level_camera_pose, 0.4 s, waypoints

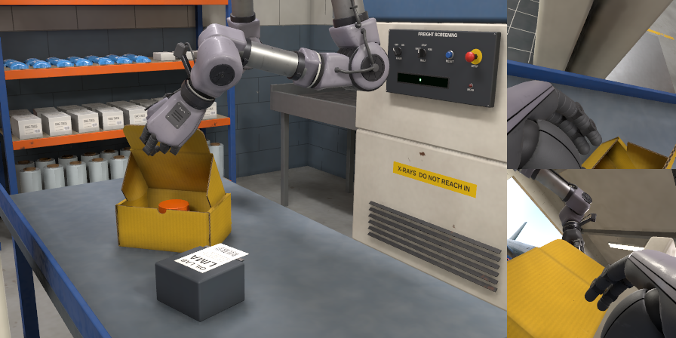R -222 356 1434, 0 56 -83, 5 -83 -56, 66, tips 15 7 124, 24 87 126, 5 87 126, -11 40 66, -27 38 59. L -185 240 1160, -22 56 80, 68 -50 54, 31, tips 15 -24 124, 22 -69 125, 5 -70 126, -11 -40 66, -27 -38 59. Base. Camera 505, 0 26 97, 100 1 0
R445589608500556417505417444066t500500500i500500500m500500500r500500500l500500500 L454560540478556580568450554031t500500500i500500500m500500500r500500500l500500500 B500500500

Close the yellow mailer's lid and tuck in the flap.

R461595597508538408518409463066m500499500 L457555551471527592552424538031
